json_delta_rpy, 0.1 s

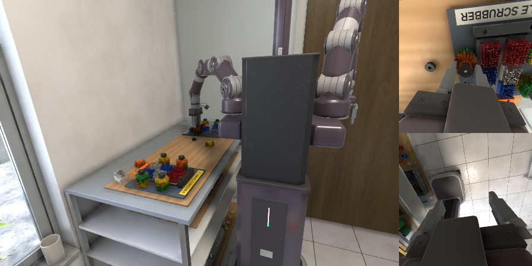R 307 -276 191, 0 0 -100, 0 -100 0, 94. L 422 545 86, 0 0 -100, 96 -27 0, 37. Base. Camera -877 -32 494, 87 38 -31, 38 -92 -5

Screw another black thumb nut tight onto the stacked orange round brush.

{"left": {"position": {"x": 0.0, "y": 0.5, "z": 0.1}, "rotation": {"roll": 0.0, "pitch": 0.1, "yaw": 11.5}}}
